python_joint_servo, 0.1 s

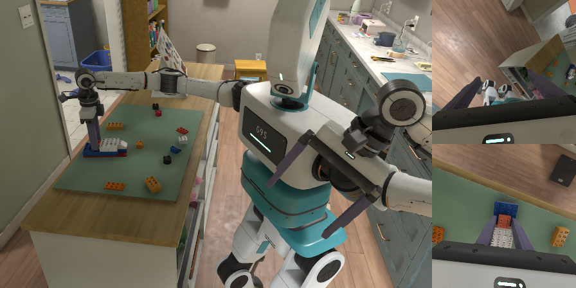R joints 80 60 -68 59 -101 99 19, 515 -531 56, 0 0 -100, -36 -93 0, 41. L joints 44 111 14 128 -39 95 -105, 250 285 322, 35 -25 -90, 40 -83 39, 128. Torso joints 349. Base. Camera 637 644 770, -40 -74 -53, -89 45 4
right.servo_j([1.397, 1.045, -1.183, 1.034, -1.765, 1.733, 0.331])
right.gripper.move(0.041)
left.servo_j([0.771, 1.929, 0.246, 2.233, -0.685, 1.664, -1.835])
left.gripper.move(0.128)
torso.move(0.349)
base.move(0.000, 0.000, 0.000)

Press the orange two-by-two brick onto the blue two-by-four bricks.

right.servo_j([1.410, 1.042, -1.182, 1.031, -1.767, 1.747, 0.330])
left.servo_j([0.773, 1.927, 0.244, 2.234, -0.686, 1.665, -1.834])
